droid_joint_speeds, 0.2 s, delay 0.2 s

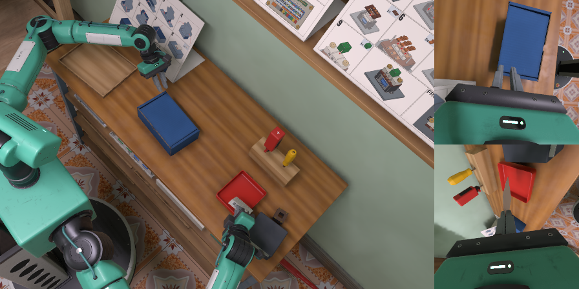R joints 107 98 -99 122 -74 49 -88, 509 -416 180, 60 48 -64, -68 -10 -72, 0. L joints 81 43 -72 96 102 -79 -38, 618 132 136, 1 -50 -87, -100 0 -1, 16. Torso joints 536. Base. Camera 79 -548 1446, 37 25 -89, 75 -65 13

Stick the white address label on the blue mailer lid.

[0.00, -0.49, -0.02, 0.29, -0.81, -0.04, 1.24, 1.00, -0.01, 0.00, 0.00, 0.00, 0.00, 0.01, 0.00, 0.86, 0.004, 0.000, 0.000, 0.00]
